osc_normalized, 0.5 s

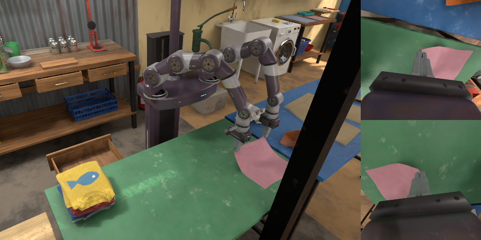R 481 31 894, -1 0 -100, -100 -5 1, 2. L 478 266 888, 1 0 -100, 100 5 1, 2. Base. Camera 1102 -834 1709, -66 52 -55, 59 81 6

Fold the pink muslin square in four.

[0.120, -0.146, 0.338, 0.016, -0.001, 0.444, 1.00, -0.293, -0.238, 0.342, -0.004, -0.007, 0.442, 1.00, 0.000, 0.000, 0.000]
